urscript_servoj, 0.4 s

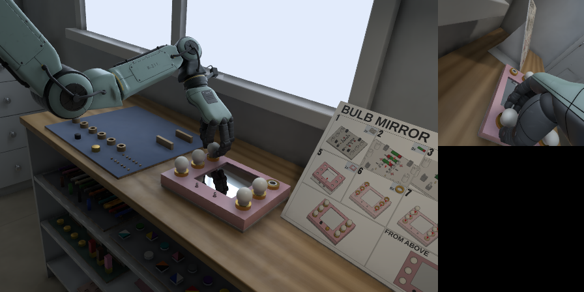R joints 1 29 76 -39 -105 86, 654 -132 74, 0 0 -100, -12 -99 0, 35, tips 19 28 148, 31 81 150, 8 81 150, -13 52 68. Torso joints 616. Base. Camera -21 -716 498, 69 58 -43, 67 -74 9
servoj([0.0118, 0.5015, 1.3283, -0.6731, -1.8377, 1.4993])
rq_move(179)
set_thumb([0.019, 0.028, 0.148])
set_index([0.031, 0.081, 0.150])
set_middle([0.008, 0.081, 0.150])
set_ring([-0.013, 0.052, 0.068])
set_torso([0.616])
set_base([0.000, 0.000, 0.0000])

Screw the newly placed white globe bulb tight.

servoj([0.0151, 0.4636, 1.3921, -0.6675, -1.7879, 1.3920])
rq_move(164)
set_thumb([0.019, 0.026, 0.149])
set_index([0.031, 0.085, 0.150])
set_middle([0.008, 0.086, 0.150])
set_ring([-0.013, 0.048, 0.078])
